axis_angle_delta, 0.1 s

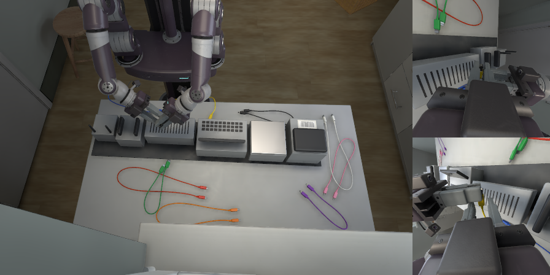R 406 -7 164, 23 71 -67, 29 -70 -65, 30. L 436 8 171, 24 -71 -66, -23 -71 67, 11. Base. Camera 918 228 1139, -41 -4 -91, -4 100 -2

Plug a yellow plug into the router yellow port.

right position: 0.2 0.3 -0.1; rotation: -0.35 -0.36 -0.86 0.1
left position: 0.0 0.0 0.0; gripper: 0.0
base: 0.0 0.0 0.0
